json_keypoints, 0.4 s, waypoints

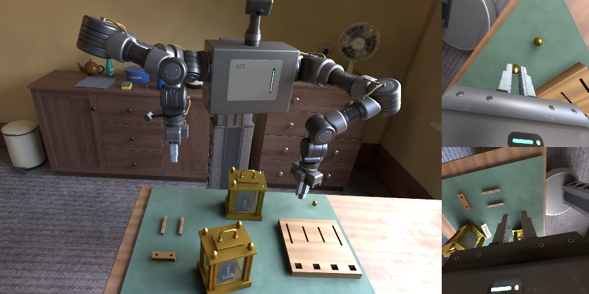R 380 -339 239, 0 0 -100, -99 17 0, 23. L 431 139 64, 0 0 -100, 94 34 0, 15. Base. Camera 1220 -406 765, -84 22 -50, 22 97 7
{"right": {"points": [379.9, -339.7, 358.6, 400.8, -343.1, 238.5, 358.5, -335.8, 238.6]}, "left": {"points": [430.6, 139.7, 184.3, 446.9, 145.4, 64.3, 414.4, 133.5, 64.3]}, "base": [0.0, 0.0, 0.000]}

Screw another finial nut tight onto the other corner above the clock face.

{"right": {"points": [379.7, -340.5, 358.4, 400.7, -343.9, 238.4, 358.3, -336.5, 238.5]}, "left": {"points": [412.9, 29.7, 289.5, 421.9, 35.3, 169.5, 405.1, 24.2, 169.5]}}
